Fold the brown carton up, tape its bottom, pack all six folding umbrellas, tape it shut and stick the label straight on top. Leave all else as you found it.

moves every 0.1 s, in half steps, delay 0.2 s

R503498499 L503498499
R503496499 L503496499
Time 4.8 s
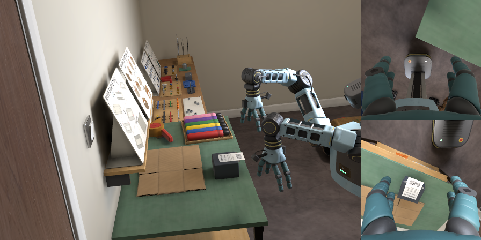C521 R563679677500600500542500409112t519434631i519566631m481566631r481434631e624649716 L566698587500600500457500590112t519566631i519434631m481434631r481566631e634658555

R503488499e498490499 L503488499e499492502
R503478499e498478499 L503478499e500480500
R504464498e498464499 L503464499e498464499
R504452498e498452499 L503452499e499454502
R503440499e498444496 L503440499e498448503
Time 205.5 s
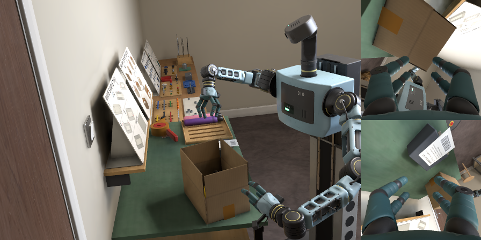C521 R514685737483585450571475434050t519467631i519534631m481533631r481467631e593665784 L542698566456500590455413478044t518530631i519470631m481470631r481530631e630683558

R500532644511552486500e535496496
R500532644514550485500e524490499
R500532644515548483500e512484503
R498534643515546483500e501480506
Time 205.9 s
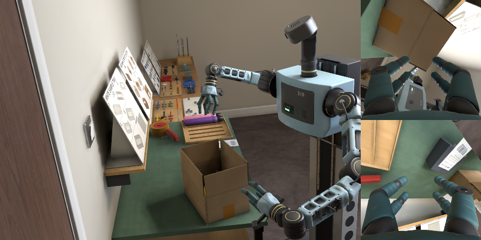C521 R514689757476588458550474417050t519467631i519534631m481533631r481467631e600665783 L542698566456500590455413478044t518530631i519470631m481470631r481530631e629683558

R498536643518544483500e493478507
R496538642522542480500e482474510
R497540640527538479500e472472511
R496542639533536478500
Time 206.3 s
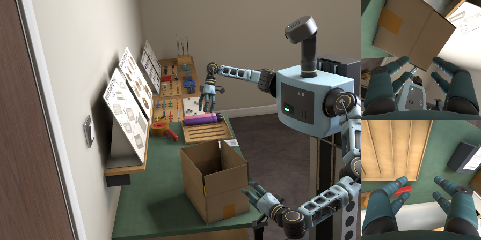C521 R513695781475593471525478406050t519467631i519534631m481533631r481467631e599662784 L542698566456500590455413478044t518530631i519470631m481470631r481530631e629683558

R497546637542528474500
R497550633551520471500
R495562624557508472500e444466507
R495570610558498475500e448476503
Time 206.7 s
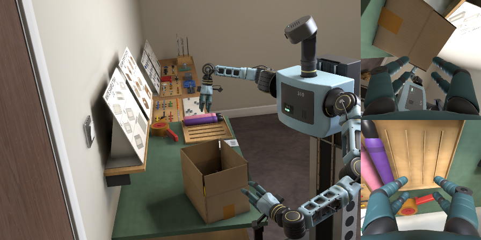C521 R512703806487599495504496400050t519467631i519533631m481533631r481467631e592656786 L542698567456500590455413478044t518530631i519470631m481470631r481530631e629683558

R496554578544492483500
R500530542527494491500
R504510517
hold
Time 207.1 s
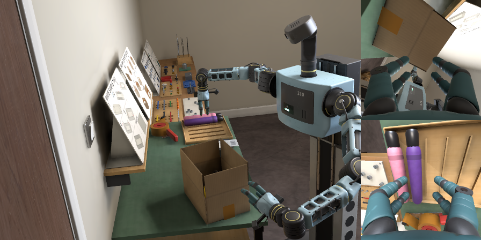C521 R511712820498598519506519402050t519467631i519533631m481533631r481467631e585653786 L542698567456500590455413478044t518530631i519470631m481470631r481530631e629683558

hold
hold
R498524503503502499500
R496546507
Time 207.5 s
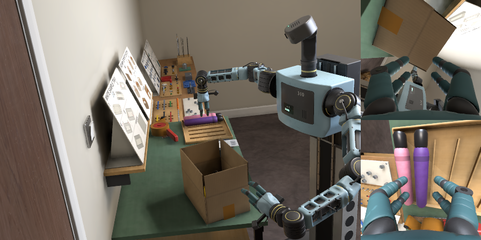C521 R511713822498598522507522403050t519467631i519533631m481533631r481467631e585653787 L542698567456500590455413478044t518530631i519470631m481470631r481530631e629683558

R496558510
R499554509
R501546510e488512497
R500538507
